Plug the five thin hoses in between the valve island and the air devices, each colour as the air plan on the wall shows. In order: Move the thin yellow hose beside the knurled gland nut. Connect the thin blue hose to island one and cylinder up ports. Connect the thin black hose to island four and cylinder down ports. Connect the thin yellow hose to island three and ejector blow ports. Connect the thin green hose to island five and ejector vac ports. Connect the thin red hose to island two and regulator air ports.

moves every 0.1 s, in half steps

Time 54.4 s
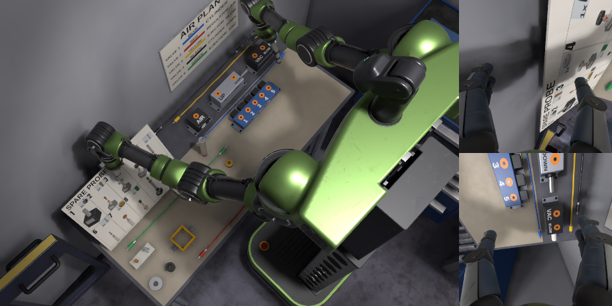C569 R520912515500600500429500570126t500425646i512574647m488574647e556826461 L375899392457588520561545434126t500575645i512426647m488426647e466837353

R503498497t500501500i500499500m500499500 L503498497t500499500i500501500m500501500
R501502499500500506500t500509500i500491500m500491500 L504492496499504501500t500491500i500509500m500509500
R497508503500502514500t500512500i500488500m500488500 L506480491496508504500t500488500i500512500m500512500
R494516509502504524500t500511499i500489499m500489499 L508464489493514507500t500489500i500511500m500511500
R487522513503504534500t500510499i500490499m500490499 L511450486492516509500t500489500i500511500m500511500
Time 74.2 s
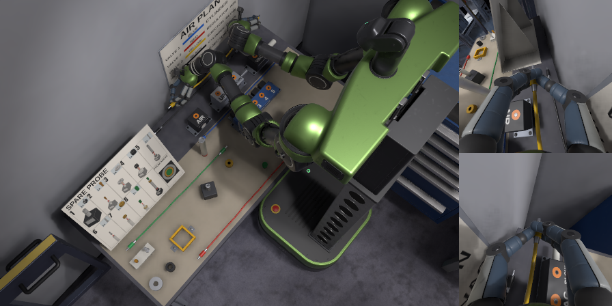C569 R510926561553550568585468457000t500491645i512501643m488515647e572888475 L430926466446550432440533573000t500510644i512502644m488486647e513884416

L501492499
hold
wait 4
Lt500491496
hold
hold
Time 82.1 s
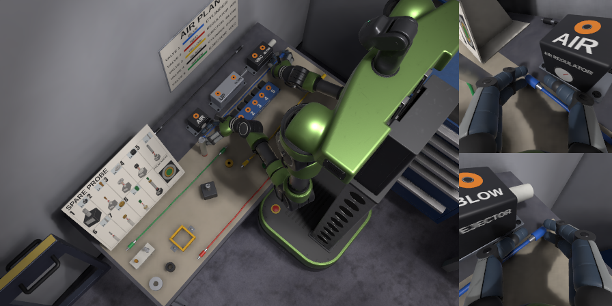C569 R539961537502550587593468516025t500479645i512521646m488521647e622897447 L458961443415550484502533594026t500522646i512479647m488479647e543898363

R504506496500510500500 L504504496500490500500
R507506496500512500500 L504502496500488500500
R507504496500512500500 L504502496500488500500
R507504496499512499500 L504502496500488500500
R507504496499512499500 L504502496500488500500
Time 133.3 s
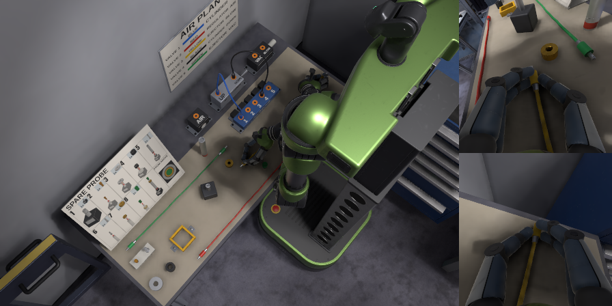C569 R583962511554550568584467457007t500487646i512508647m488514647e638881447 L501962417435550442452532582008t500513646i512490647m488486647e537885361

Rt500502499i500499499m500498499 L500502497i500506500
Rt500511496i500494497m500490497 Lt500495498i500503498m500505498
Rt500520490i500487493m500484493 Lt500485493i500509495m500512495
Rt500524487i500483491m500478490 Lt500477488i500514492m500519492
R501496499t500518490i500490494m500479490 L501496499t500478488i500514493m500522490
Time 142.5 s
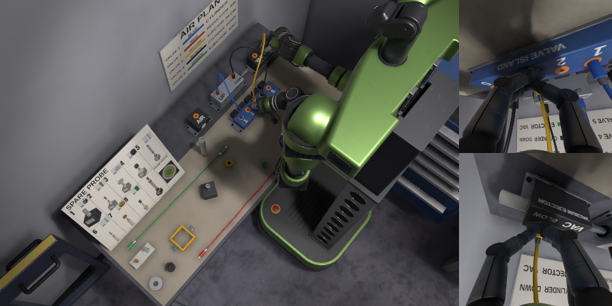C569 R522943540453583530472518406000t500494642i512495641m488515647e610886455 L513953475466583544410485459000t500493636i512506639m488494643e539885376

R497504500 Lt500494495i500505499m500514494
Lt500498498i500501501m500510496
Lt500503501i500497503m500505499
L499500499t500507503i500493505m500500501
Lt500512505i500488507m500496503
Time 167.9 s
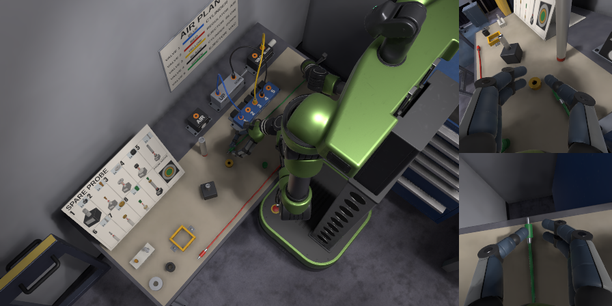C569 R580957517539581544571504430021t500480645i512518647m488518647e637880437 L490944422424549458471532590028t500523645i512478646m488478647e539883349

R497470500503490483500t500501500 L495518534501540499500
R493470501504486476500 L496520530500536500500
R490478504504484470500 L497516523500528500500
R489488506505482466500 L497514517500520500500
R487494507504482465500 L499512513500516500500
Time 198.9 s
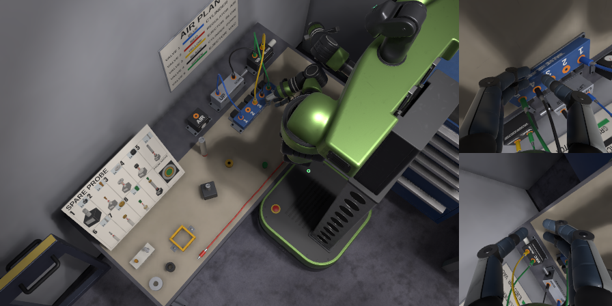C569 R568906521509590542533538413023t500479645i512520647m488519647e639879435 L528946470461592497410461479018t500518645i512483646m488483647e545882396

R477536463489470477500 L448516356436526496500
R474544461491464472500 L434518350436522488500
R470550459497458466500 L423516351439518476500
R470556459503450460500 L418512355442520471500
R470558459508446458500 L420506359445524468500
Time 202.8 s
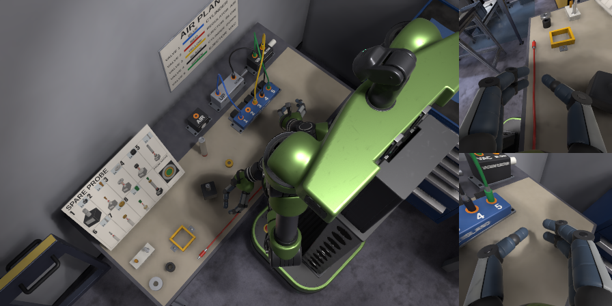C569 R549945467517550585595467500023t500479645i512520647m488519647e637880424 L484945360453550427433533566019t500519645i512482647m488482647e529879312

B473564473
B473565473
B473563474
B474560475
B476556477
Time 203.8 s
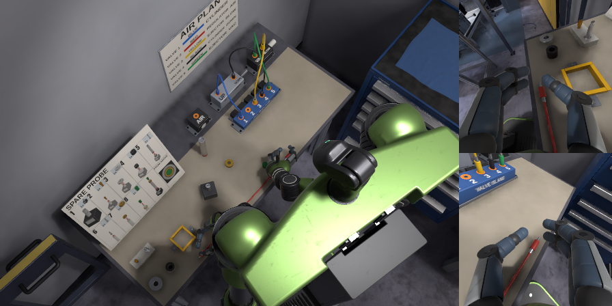C569 R539945419529550582594467486023t500479645i512520647m488519647e619880361 L459945323442550436443532576019t500519645i512482647m488482647e495879268

hold
hold
hold
hold
hold
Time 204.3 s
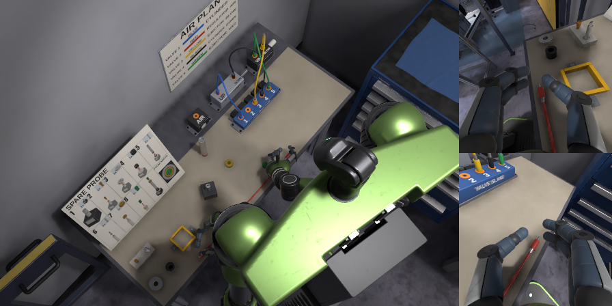C569 R539945420529550581594467486023t500479645i512520647m488519647e619880360 L459945324442550435443533576019t500519645i512482647m488482647e494879267

hold
R503516497 L501518499
R508534500 L504536501500502500500
R514550500500502500500 L507550504
R516554501 L507554504
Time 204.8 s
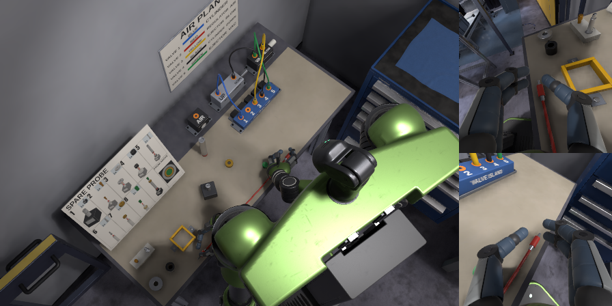C569 R540950419530550581593467486023t500479645i512520647m488519647e618880360 L459950324442550436444533576019t500519645i512482647m488482647e494880268

R514554500 L506554503500502500500
R510552499 L504554501
R507548499500502500500 L503548500
R504540499 L501542501
R504528499500504500500 L501528501
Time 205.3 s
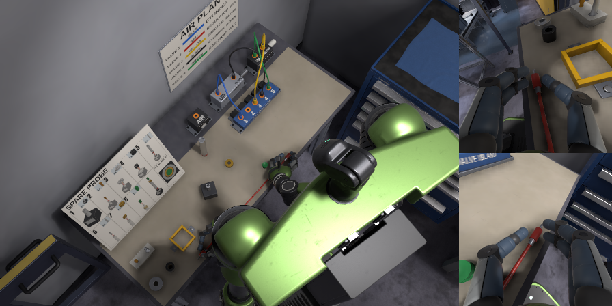C569 R542960419531550581593467485023t500479645i512520647m488519647e614881361 L460960324441549436445533576019t500519645i512482647m488482647e494881273

R501514499500508500500
R503506497500510500500 L500506500
R503502497500512500500
R504500496500512500500
R503500497500512500500 L501500499
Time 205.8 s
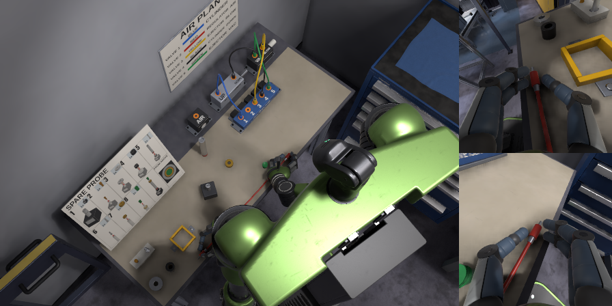C569 R542961419536550579592467478023t500479645i512520647m488519647e611882361 L460961325441550436445533577019t500518645i512482647m488482647e494882274

R503500497500510500500 Lt500501500
R503500497500510500500
R504500496500510500500
R504500496500512500500
R503500497500512500500t500499501
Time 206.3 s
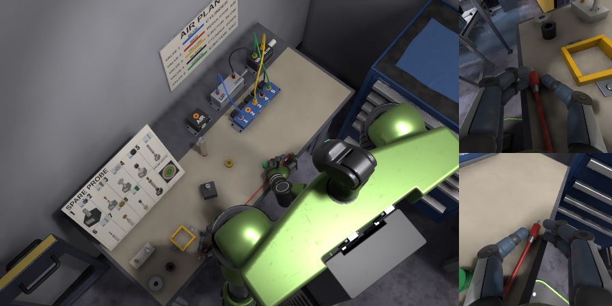C569 R543961418542550576590468471023t500479645i512520647m488519647e609883362 L460961324441550436445533577019t500519645i512482647m488482647e494882274

R503500497500512500500
R504500499500512500500
R506502497500512500500
R506502497500512500500 Lt500501501
R506502497500512500500
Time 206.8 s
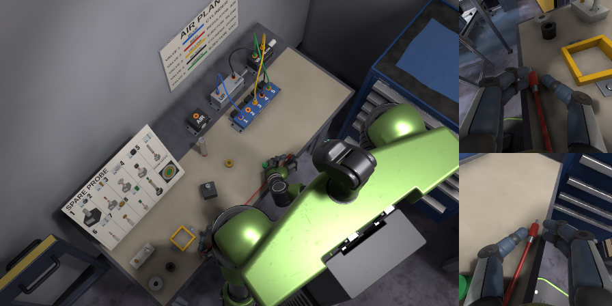C569 R544961417548549572588468464024t500479646i512520647m488519647e606884362 L460961324441550436445533577019t500519645i512482647m488482647e494882274

R506502497499512499500
R504502499499512499500
R506504497499510499500t500501500 L500502500
R506504497500510500500 L500504500
hold
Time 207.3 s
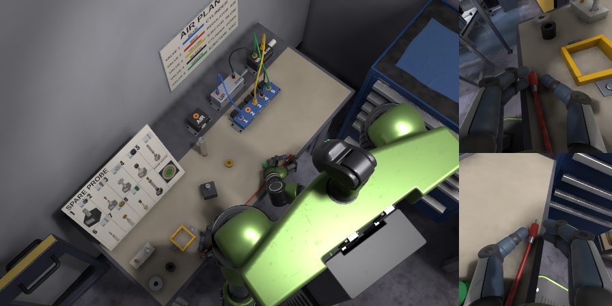C569 R544961417553549569585468458023t500480646i512520647m488519647e604884363 L460961325441550436445533577019t500518646i512482647m488482647e494882275

R504504499 Lt500502500
hold
R503504500t500500499 Lt500503500
Rt500499499
hold
Lt500503501
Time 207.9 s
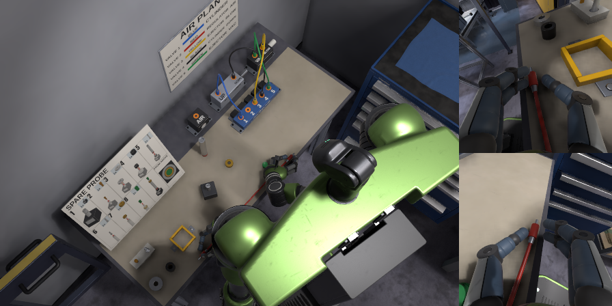C569 R545961417554549568584468457023t500480645i512520647m488519647e603884363 L460962325441549436444532577019t500518645i512482647m488482647e494882275

Rt500503501i500495500m500494500 Lt500497501i500505500m500505500
hold
Rt500503501i500495500m500494500 Lt500496500i500505500m500505500
Rt500504500i500495500m500494499 Lt500495500i500505500m500506500
Rt500505500i500495500m500494500 Lt500495500i500505500m500506500
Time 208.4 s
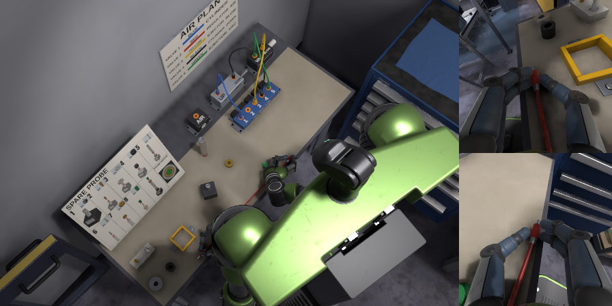C569 R544962417554549568584468457013t500483645i512514647m488513647e603884363 L460962325441550436445533577010t500514645i512488647m488487647e494882275

Rt500505500i500495500m500494500 Lt500501500i500505500m500501499
Rt500499500i500495500m500500499 Li500505500
Ri500495500m500500499 Lt500498499i500501500m500503499
Ri500495500 Lt500488496i500506497m500510497
Rt500505498i500497498m500495498 Lt500480491i500512493m500517493
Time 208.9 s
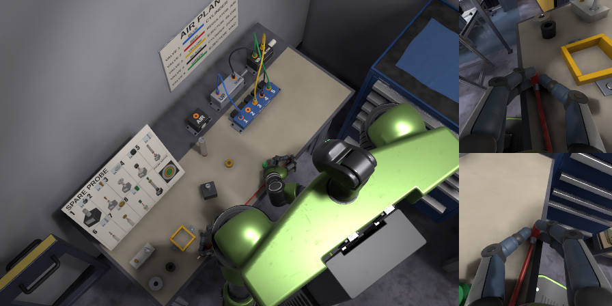C569 R545962417554549568584468457008t500484645i512507647m488512647e603884363 L460962325441550436445533577005t500512645i512494646m488487647e494882275

Rt500514494i500491495m500487495 Lt500476487i500516491m500523490
Rt500523489i500486492m500481492 Lm500524489
R500496500t500522489i500486493m500478490 L501496499t500481490i500508496m500525488
R500488500t500518491i500491495m500476489 L501488499m500526488
R500476497t500511495i500497498m500478490 L501478499t500484492i500505497m500524488
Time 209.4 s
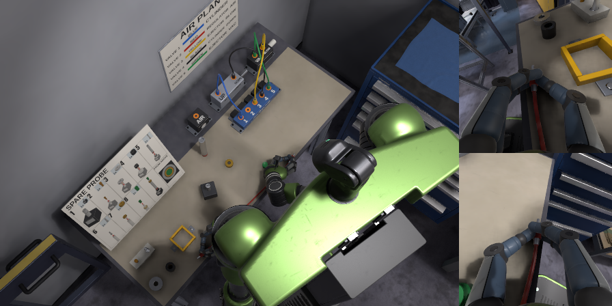C569 R545961417554550568584468457000t500491643i512498642m488513648e603884363 L460961325441550436445533576000t500508643i512502642m488486648e494882274

R500466497t500505499i500502501m500483493 L501466501t500490496i500501500m500520492
R499462496t500503499i500503501m500484493 L503462503t500495499i500497502m500516494
R500462497t500504499 L504460501i500498501
R499468499m500485494 L503468500
Lt500492497m500515494
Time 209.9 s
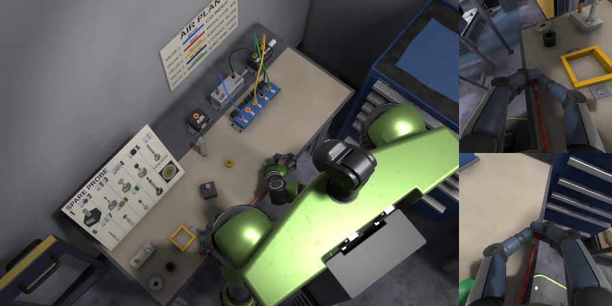C569 R544954416554550568584468457001t500489644i512501643m488512647e606884362 L460955325441550436445533577000t500511645i512500643m488487648e493881271

R501490499
hold
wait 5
L501500501
hold
hold
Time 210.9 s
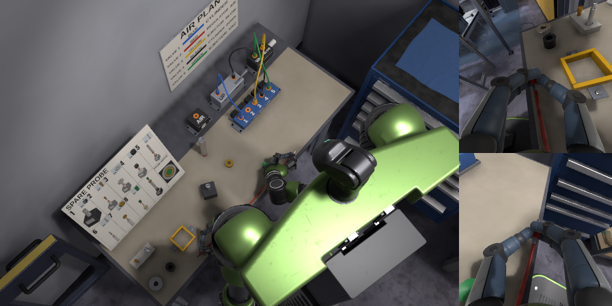C569 R544953416554550568584468457001t500488644i512501643m488512647e607883362 L460954325441550436445533577000t500510645i512500643m488487648e493881271

hold
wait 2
R501490501499504507500t500509497i500498500m500485493 L500488503506500500500t500490496i500501500m500517493
R501480504496510513500t500512495i500496499m500482492 L500478508511498500500t500487494i500504498m500519491
R504476507496516521500i500496498m500482491 L499472513518496498500t500486494
R507476510495520528500t500513495i500495498m500480491 L499472516523496497500i500504498m500520491
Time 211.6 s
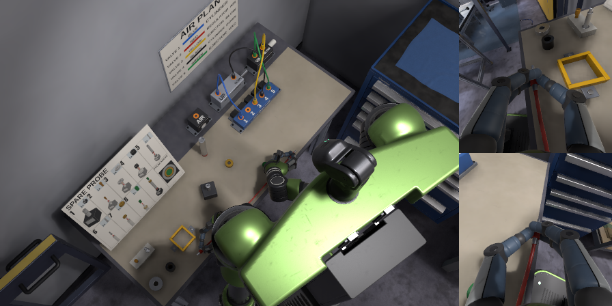C569 R545951417554555564584473453000t500489644i512499642m488512647e608883362 L460951327442554439444528578000t500510645i512501642m488487648e493880270

R510480513496524535500i500496498 L499474521528494497500
R509480514495528542500 L499474527534494497500
R509480517495534548500 L499472535540492497500
R506478520496538552500 L496468541544492495500
R503474523499542555500 L496464550547490495500
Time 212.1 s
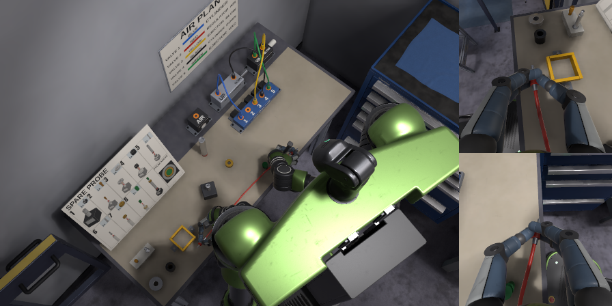C569 R546947420546573551576496436000t500489644i512498642m488512647e613882357 L460946334447570452440510580000t500510645i512502642m488487648e494878265

R500472525500542557500 L495460557548490494500
R497470531502544558500 L493454567549490495500
R493470538505546558500t500514494i500496498m500478489 L492448579549492495500
R489472545507548555500t500512495i500497499m500479490 L488440598551492497500m500521490
R481472551509548551500 L485434617551492497500
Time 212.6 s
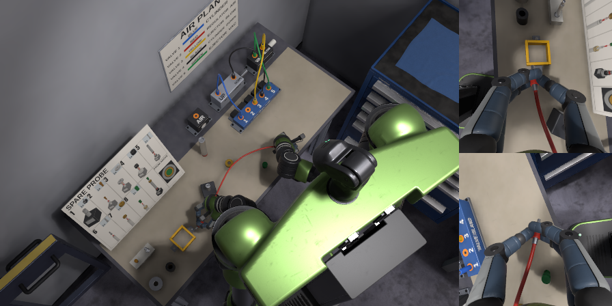C569 R544942427528587540548523416000t500489644i512498642m488512647e613881352 L458936349452584475435485575000t500510645i512502642m488487648e497878264

R471476555510544544500 L482434634547494498500
R464482557510540535500 L481434647544494498500
R459488555509534531500 L480438654541494498500
R454490553507532532500 L478440656542494497500
R452488551506530537500 L478442656542496497500
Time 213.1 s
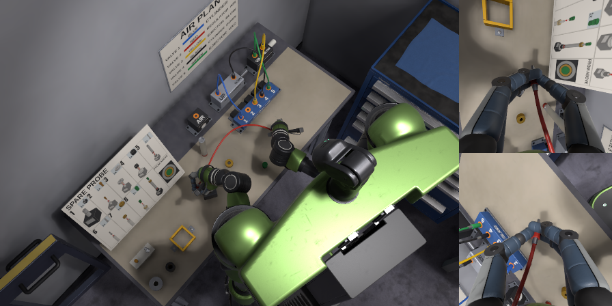C569 R536939438516591539517536408000t500489644i512498643m488512647e604883354 L454924380454589499431466564000t500510645i512502642m488487648e498883281

R449486551506528542500 L477444654545496494500
R449484554506528545500 L476446656547496493500
R449484557506530551500t500513494i500496497m500477488 L474450657548496488500t500484492i500506497m500524488
R448484561505530552500t500511495i500497498m500479489 L471460657544496484500t500480490i500508496m500527486
R447486563503532551500 L471474660541498479500t500477487i500511494m500530484
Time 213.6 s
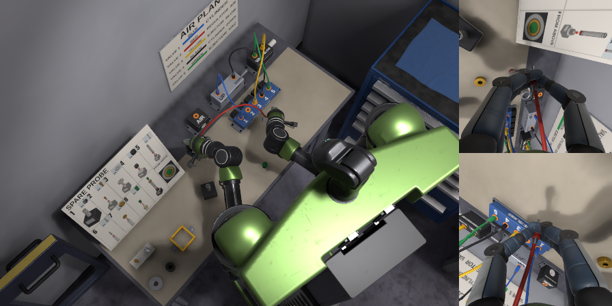C569 R525937450494591541485540409000t500489645i512497642m488512647e596885358 L449915412461588525426453549000t500509644i512503642m488487647e497886303

R445494561502530544500 L474496660535500473500t500474485i500512493m500532482
R441502560499528538500 L478518659531500466500t500472482i500514491m500535479
R438510554497524534500 L485542649527500459500t500471481i500514490m500536478
R438514548496520530500 L495560636522498455500
R445516541496518527500m500479490 L502570612522496455500t500472482
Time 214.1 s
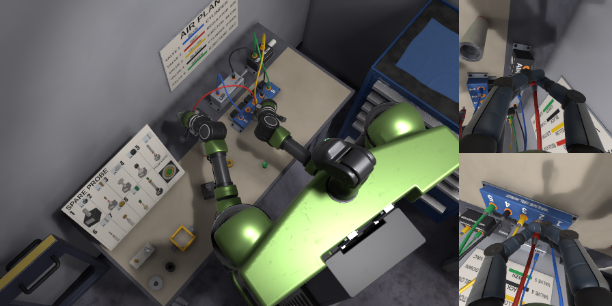C569 R513938461478588542460531414000t500489645i512497642m488512647e585885366 L446921444483589542415465540000t500508643i512505640m488487647e491882327

R454518536496514527500 L508572589522494455500
R465518530497512525500 L510568564522494460500
R473520524499510524500 L513562544520494466500
R483524517499506518500 L511554525515494476500
R490526510499504513500 L509546514511496483500t500472483m500537477
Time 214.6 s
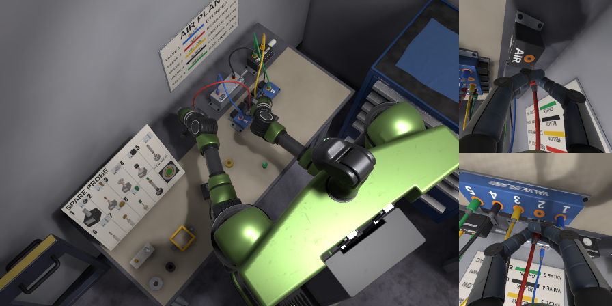C569 R506942467468585542450523417000t500489645i512497642m488512647e579885372 L448933456502585553407482533000t500508643i512505640m488487647e487878337

R496520504500502508500 L506530506
Lt500477487i500510494m500534480
Lt500482492i500506497m500530484
Lt500488496i500501500m500526487
Lt500490496i500499500m500523488
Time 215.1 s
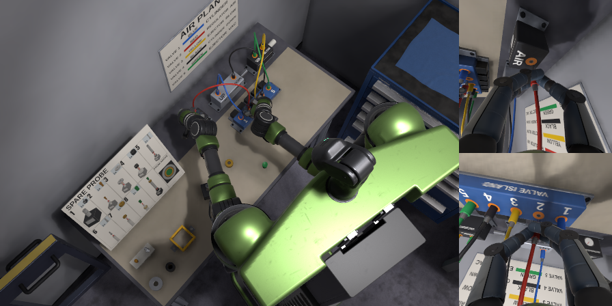C569 R506945468466584543448521417000t500489645i512497642m488512647e579885372 L449936456504583555407484532000t500510645i512504642m488487647e486877338

hold
hold
hold
L501498496
hold
hold
